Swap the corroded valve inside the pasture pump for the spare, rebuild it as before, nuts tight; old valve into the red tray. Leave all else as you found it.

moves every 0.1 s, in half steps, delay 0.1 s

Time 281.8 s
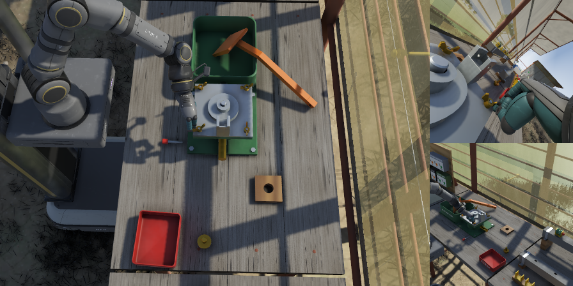C567 R483776377505595468514468406000t518537567i515536603m505537563e416688413

Ri499505502
Ri499505502
Ri499507502
R503500493
R514500487i499506502
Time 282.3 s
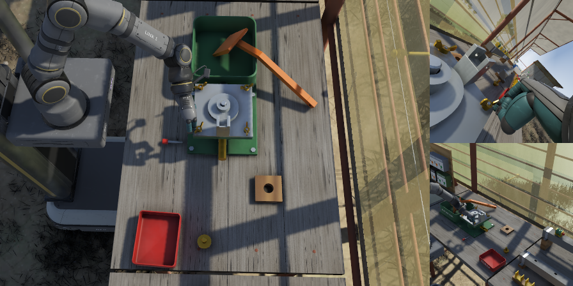C567 R483776376505595468514468406000t518537567i515539604m505537563e416688413

R524500479i499506502
R537500480i499507502
R545500489
R545500509
R539500529
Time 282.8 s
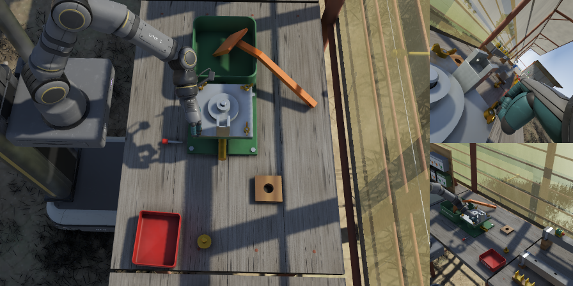C567 R488776373505595468514468406000t518537567i514544606m505537563e420690414

R523500540i500501500
R506500548
R487500546i500499500
R471500539i500499500
R458498523i500498499
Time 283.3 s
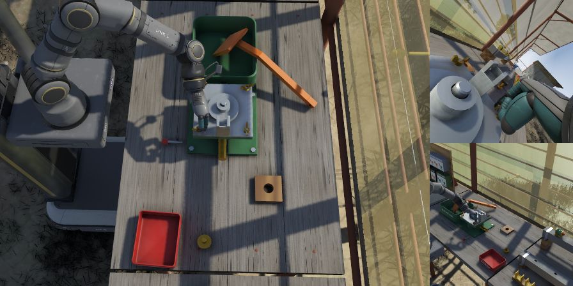C567 R490776381505595468514468406000t518537567i514545606m505537563e420691416

R452498504
R453498481
R462498463i500496499
R480500451i500497500
R497500445i500498500
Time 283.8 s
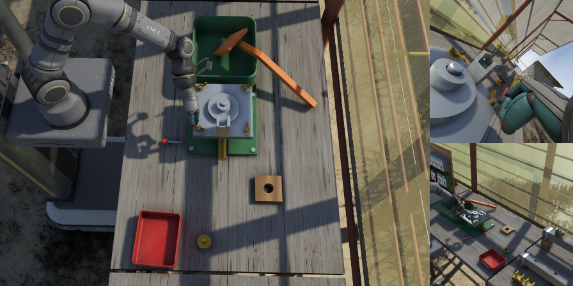C567 R483776380505595468514468406000t518537567i515540604m505537563e416688414

R514500450
R530500459i499502501
R542500477
R548500496i499505502
R544502517i499505502
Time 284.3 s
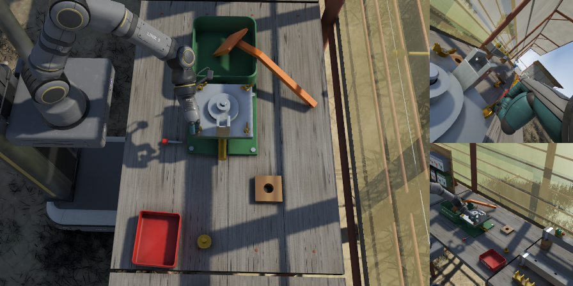C567 R487776374505595468514468406000t518537568i515536603m505537563e419690414

R534500534i499505501
R514500546i499504501
R496500550
R476500544
R463500530
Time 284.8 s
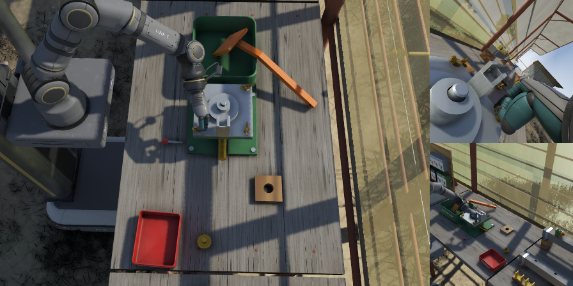C567 R491776380505595468514468406000t518537567i514543605m505537563e420691416

R453500512
R451500492
R459498472i499500500
R470498455i499501500
R489498447
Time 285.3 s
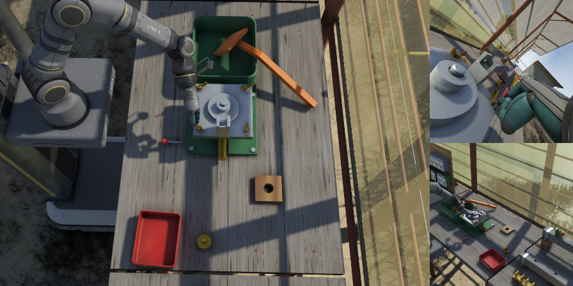C567 R484776381505595468514468406000t518537567i515539604m505537563e416688415

R508500447i499503501
R523500454
R538500468
R544500487i499507502
R546500507
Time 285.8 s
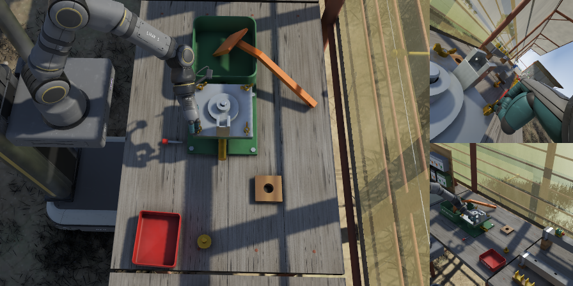C567 R486775374505595468514468406000t518537567i515537604m505537563e418689413

R536502527i499505501
R523500542i499505501
R504500548i499503501
R485500548
R469500537
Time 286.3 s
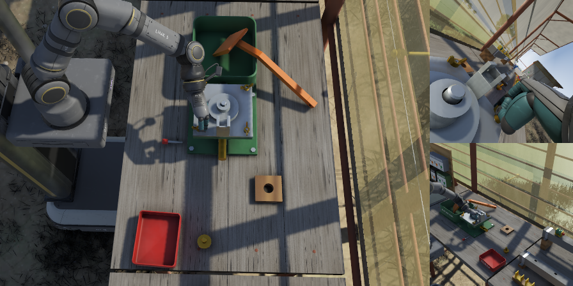C567 R491775379505595468514468406000t518537567i514545606m505537563e420691416

R457500521i500499500
R451500500
R453500479i500498499
R463500461i500497499
R480500451i500497499
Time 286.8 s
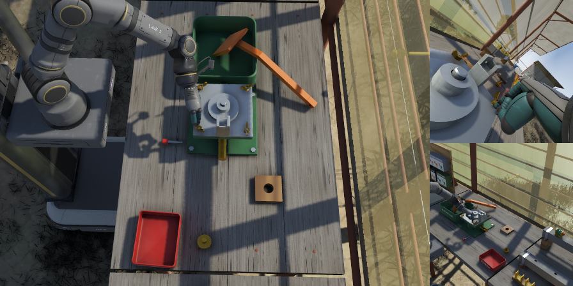C567 R485775382505595468514468406000t518537567i514543605m505537563e416689415

R501498447
R518498449i500501500
R533500461i499502501
R542500477
R545500501i499503501
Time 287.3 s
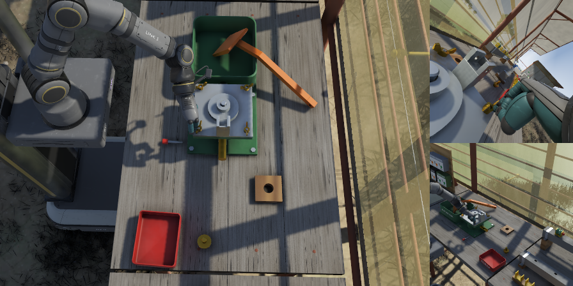C567 R485775374505595468514468406000t518536568i515535603m505537563e418689413

R542502518i499504502
R530500537i499506502
R514500546
R494500548
R476500542
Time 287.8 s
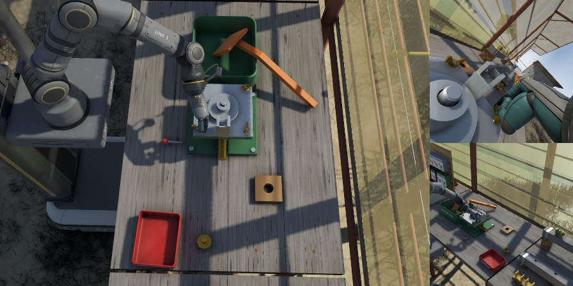C567 R491775377505595468514468406000t518537567i514543606m505537563e421691415

R462500526
R455500509i500498499
R454500487i500497499
R461500471i500498499
R476500472
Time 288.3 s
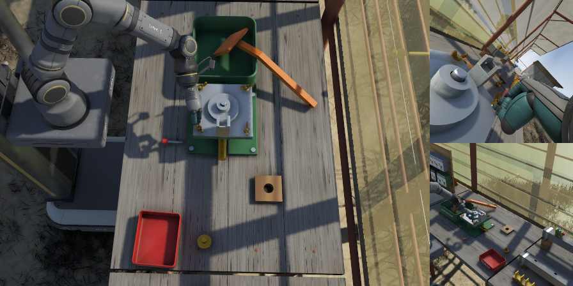C567 R485775382505595468514468406000t518537567i514540604m505537563e416688415

R488500480
Ri500501501
hold
hold
hold
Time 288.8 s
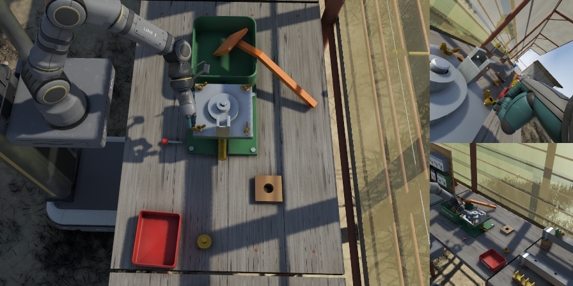C567 R482775379505595468514468406000t518537568i515539604m505537563e415687414

Ri500501500
R500496500
R502482502
R505464505i500499500
R509438504
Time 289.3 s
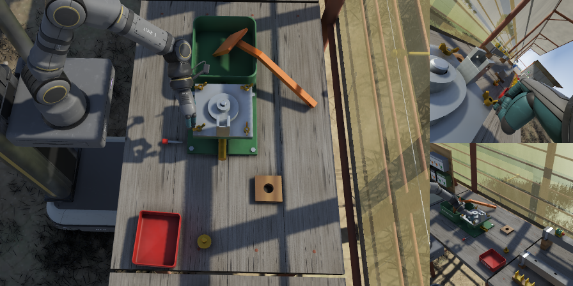C567 R482775379505595468514468406000t518537567i515540604m505537563e415687414

R516420501i500499500
R542412493i500501500
R571412487
R598424482
R616440480i500501501
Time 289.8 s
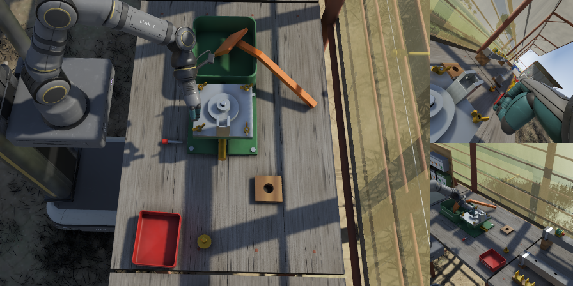C567 R489759379505595468514468406000t518537568i515538604m505537563e413686411

R626470478
R629502480
R616544480i499501500
R597578484
R565600489
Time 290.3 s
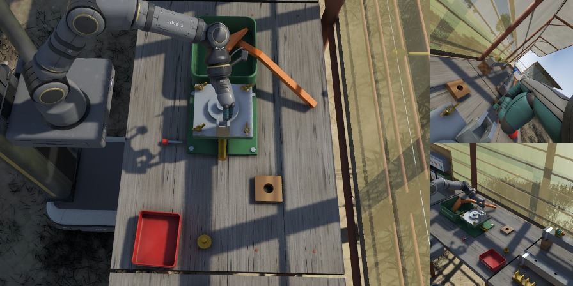C567 R512757375504595468514468406000t518537567i515539604m505537563e431699413

R537606492i500499500
R516594497
R505574497i500500501
R507548493
R514526489
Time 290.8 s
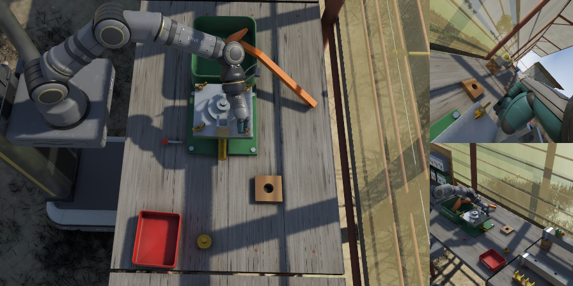C567 R518773374504595468514468406000t518537567i515539604m505537563e437707414

R522510487
R527502490
R530500496
R533500503
R531500512
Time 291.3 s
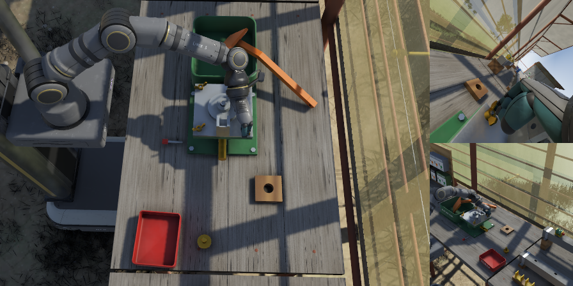C567 R522776373505595468514468406000t518537567i515538604m505537563e441713413

R527500523
R515500534i499502501
R506500538
R500500531
Ri500499500
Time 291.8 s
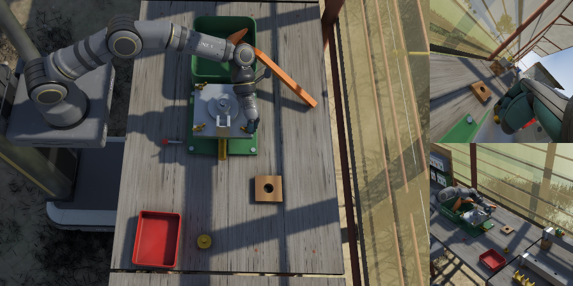C567 R526776377505595468514468406000t518537567i514545606m505537563e443717414

Ri501496499
R499500504i501494498
Ri501493498
Ri500496499
Ri501494498
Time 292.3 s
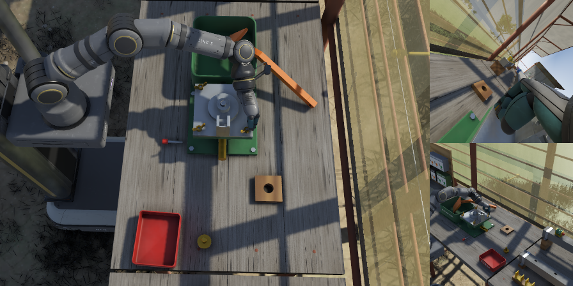C567 R526776379505595468514468406000t518537567i514544606m505537563e443717415

R493500506
R483500516i501494498
R469498519i501495498
R458498515i501495498
R453498499i501494498
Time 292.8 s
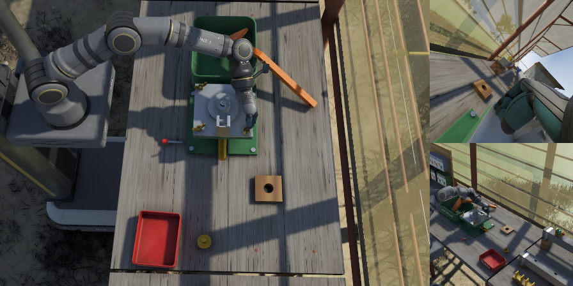C567 R524776381505595468514468406000t518537567i514541605m505537563e440714416

R456498483i500497499
R466498464i500498499
R484498450i500499499
R504498448i500499499
R521498455i500501500
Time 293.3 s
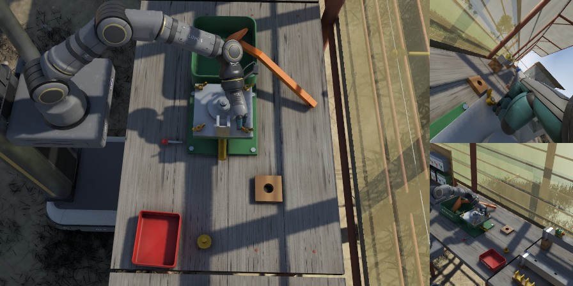C567 R518776377505595468514468406000t518536568i515534602m505537563e437708416

R536498466
R545500482i499503501
R548500504i499504502
R542502524
R528500539
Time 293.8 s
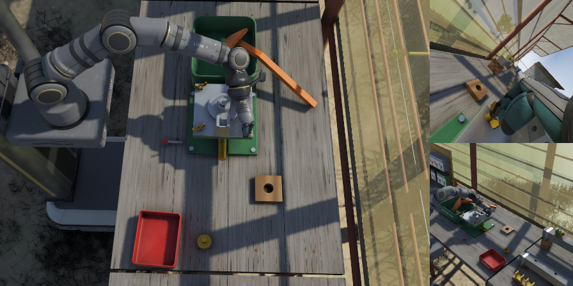C567 R524776373504595468514468406000t518536568i515537604m505537563e442715413

R508500549i499503501
R490498549
R472500541
R460500525
R453500508
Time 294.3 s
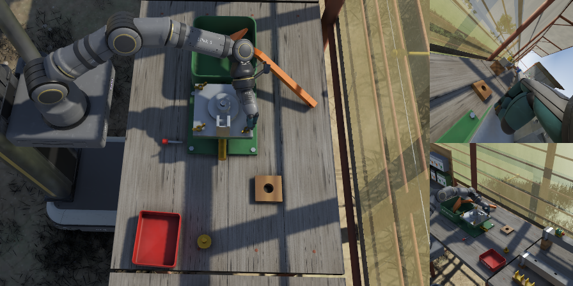C567 R524776381505595468514468406000t518537567i514545606m505537563e441714417

R452498485i500497499
R461498467i500496499
R476498452i500498499
R495498446i500499500
R514498450
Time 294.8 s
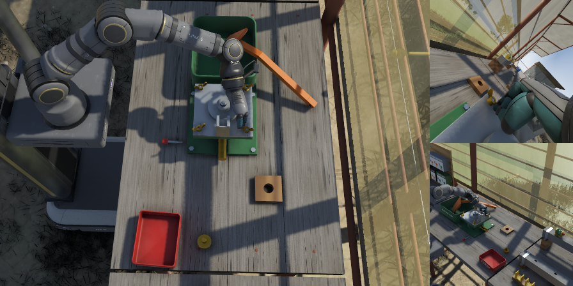C567 R518776378505595468514468406000t518537567i515536603m505537563e437708416

R530500459
R542500475
R548500494i499505502
R544502515i499506502
R534500534i499506502
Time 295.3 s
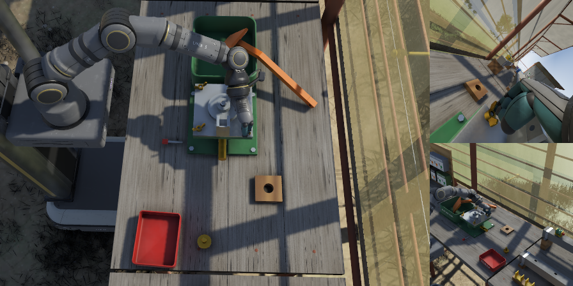C567 R523776373505595468514468406000t518537568i515538604m505537563e442714414

R516500546
R496498550i499503501
R478500543i500498499
R462500532
R453500512i501494499
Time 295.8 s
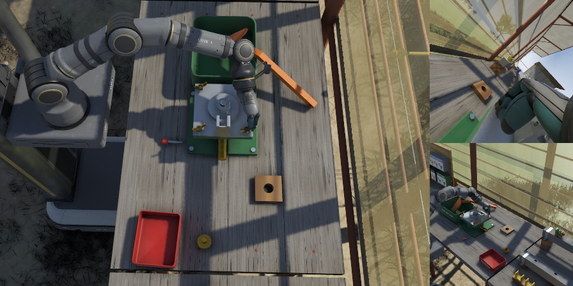C567 R525776380505595468514468406000t518537567i513546606m505537563e441715417

R449498492
R457498472i500495499
R469498457
R489498447
R507498445
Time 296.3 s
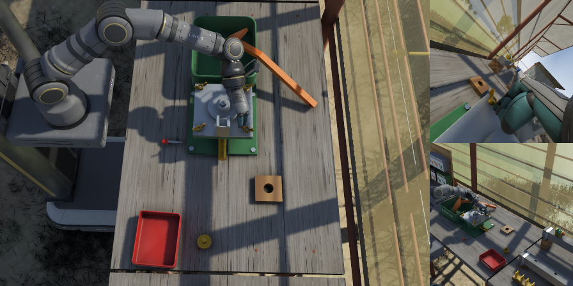C567 R518776379505595468514468406000t518537567i515538604m505537563e437708417

R525498454i499502501
R538498468i499503501
R544500487i499504501
R544502507i499505502
R536502527i498506502
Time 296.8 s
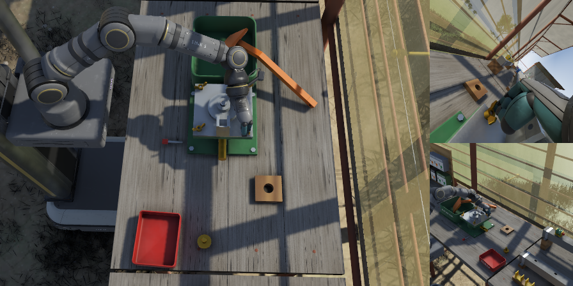C567 R523775373504595468514468406000t518537568i515538604m505537563e441714414

R521500543i499504501
R502500549
R483500548
R467500537
R455500521i500499500e472456512
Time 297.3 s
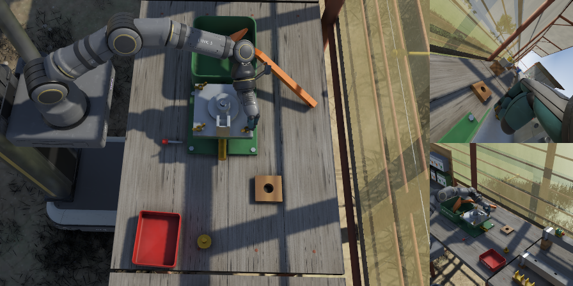C567 R525775380505595468514468406000t518537567i514543605m505537563e441715417

R453498499
R455498479i500498499
R466498462i500498499
R481498449i500499500
R501500447i500499500
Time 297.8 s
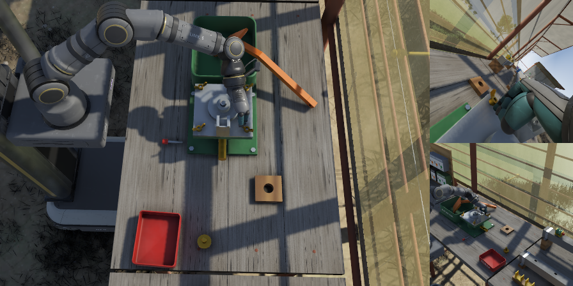C567 R519775380505595468514468406000t518537567i515538604m505537563e437709417

R518500449
R533500463i499504501
R543500481i498507503
R545500501i498507502
R537500521i499504501
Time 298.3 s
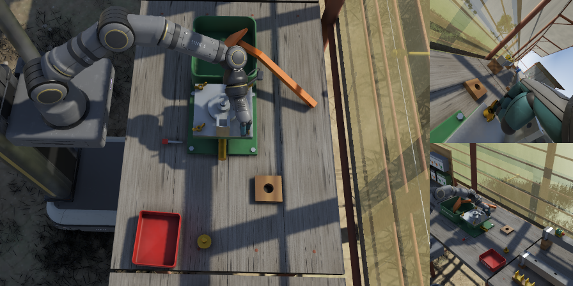C567 R522775373505595468514468406000t518536568i515538604m505537563e441713413

R524498526i500502501
R513498522
hold
hold
hold
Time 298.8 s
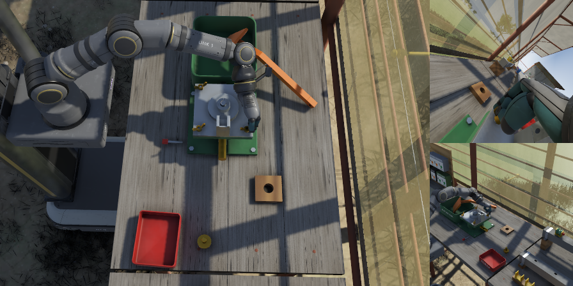C567 R526775376505595468514468406000t518537568i515541605m505537563e443716414

hold
hold
R499482494
R498464492
R498450490
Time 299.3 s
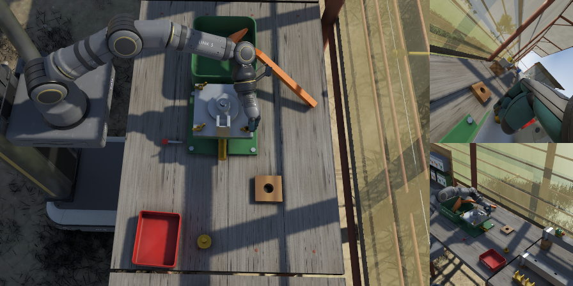C567 R526774376505595468514468406000t518537567i515541605m505537563e442716413

R499448494
R499462496
hold
hold
R500496498
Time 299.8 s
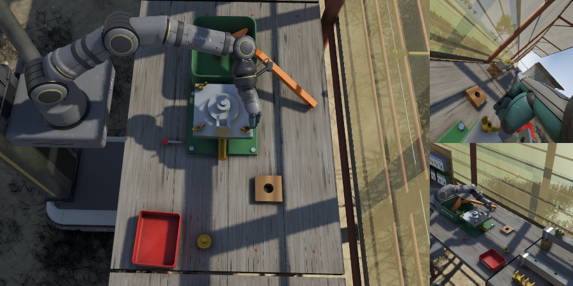C567 R526767376505595468514468406000t518537567i515541605m505537563e441713413

hold
hold
Rt500501502i500502501
Rt499499515i498514503
Rt497484532i497531503
Rt496464533i498541499
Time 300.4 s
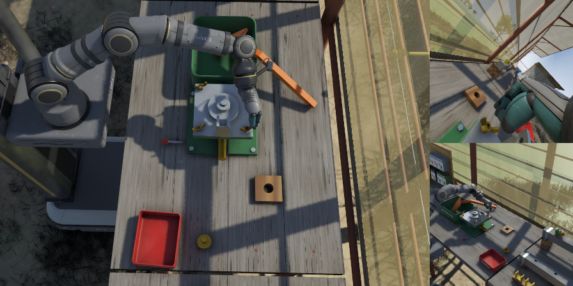C567 R526767375505595468514468406000t517535583i513555608m505537563e441713413

Rt496456520i500534496
Rt498468506
Rt499483499
Rt500493498
Rt500496499
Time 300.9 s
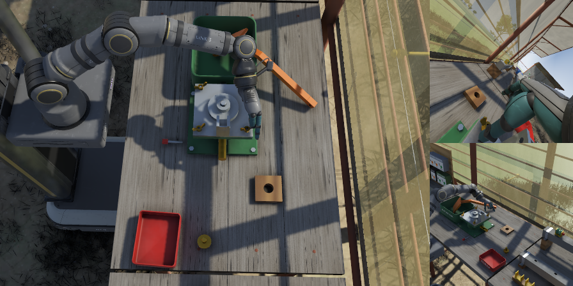C567 R526767375505595468514468406057t513491604i513586605m505537563e441713413

Rt500505501i500498500
R500498498502500500500t500512501i500492500
R498498498504500501500t500516501i500489500
R496500499508498500500t500513500
R496500499511498502500t500512500i500491499
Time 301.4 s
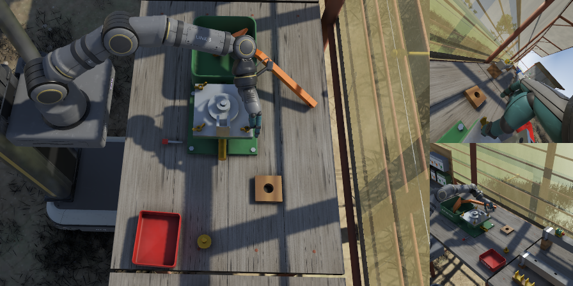C567 R526767376504595470514469406038t513505605i513574605m505537563e441712412

R494500499513498501500t500513500i500489500
R494500499515498503500t500511500i500488500
R491500498519498502500t500501500i500498500m500500499
R491502498521498504500t500507499i500492499m500500498
R491502498521498504500t500501500i500496500m500500499
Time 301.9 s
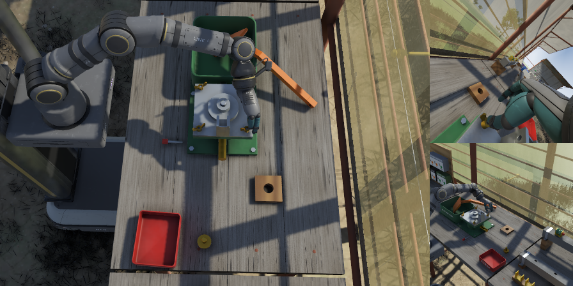C567 R525767376504598480516479403020t513517604i513563605m505537562e440709410

R491502498521498504500t499500500i500499500
R491504498521498504500t500507499i501493499
R492504500519498502500t500501500i500499500m500500501
R491508498519498502500t500505499i500495499
R494512499517498503500t500498501i499502501
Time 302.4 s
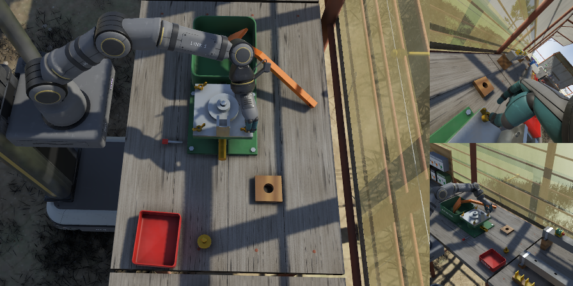C567 R523768376501600493518492402013t513522604i513557605m505536562e438706407

R493518497515498503500
R495524497511500502500
R498528498t500499500i500501500
R498530498504500501500
R500528498
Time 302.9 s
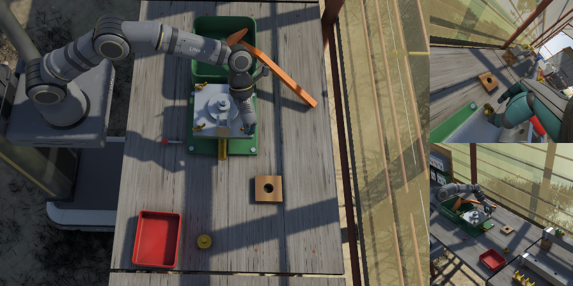C567 R522772376500600499518499402015t513520605i513559606m505536562e439706405

R500522498
R500514500
hold
hold
hold
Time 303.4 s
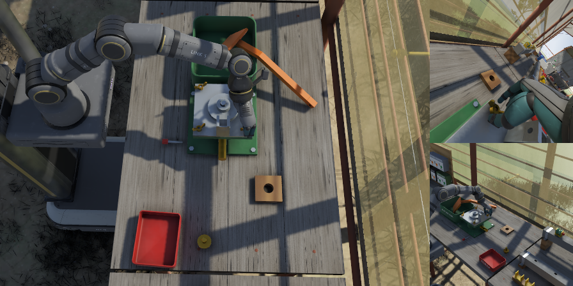C567 R522775376500600500518500402016t513520605i513559606m505536562e439707405

R500500498
hold
Rt500503500i500497500
Rt500506500i500494500
hold
Rt500505500i500494500
Rt500501500i500494500
Rt500500499i501494500
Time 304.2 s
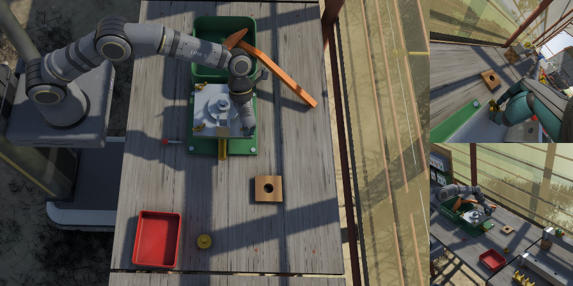C567 R522775376500600500518500402007t513525605i513553606m505536562e439707405

Rt500503499i500497499
Rt501508498i501495498m500500499
Rt501513497i501492497m500500497
Rt501513496i502490496
Rt501512497m500500497
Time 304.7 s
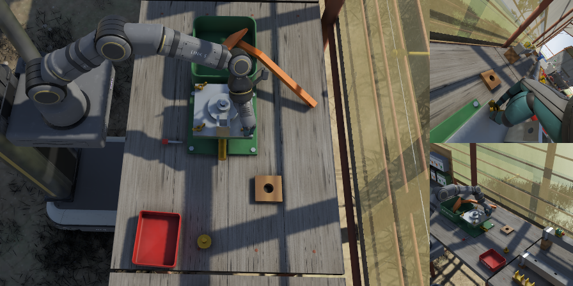C567 R522775376500600500518500402005t513526604i513550605m505537561e439707405

R500492498t501510497i501491497m500500497
R500486498t501506499i500495499
R500478498t502505499i500496499m500500497
R500472500
R499474516
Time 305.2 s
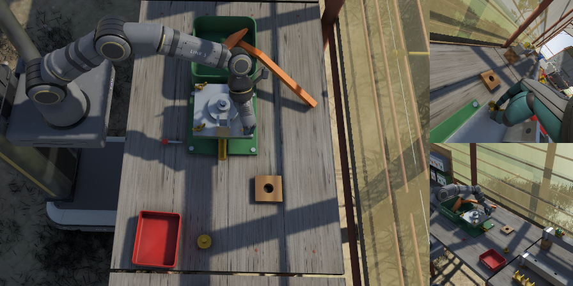C567 R522774376500600500518500402005t512526604i513551606m505537556e439706405

R500480539
R500498557
R499512564
R498524549
R498530529
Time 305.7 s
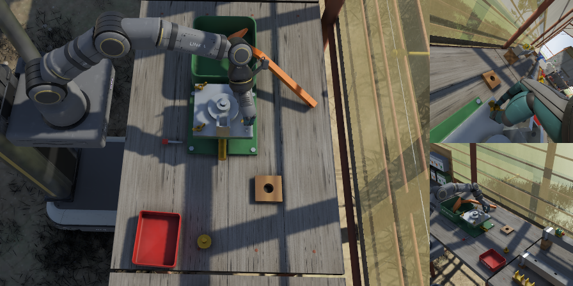C567 R522772383500600500518500402005t513526604i513551606m505537556e438706407

R499526513
R498522502
hold
hold
hold
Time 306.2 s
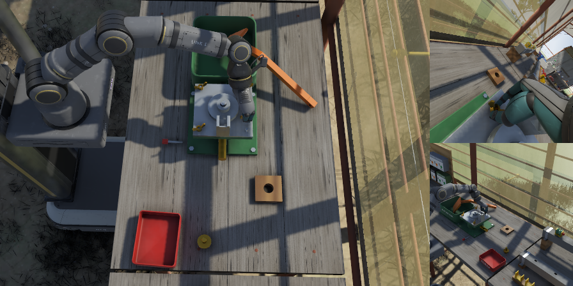C567 R522776387500600500518500402005t513526604i513551606m505537556e439708409

hold
Rt500504499
R500502500t500502500i500498500
Rt500499500i500501500
Rt500499500i500501500
Rt500498500i500502500
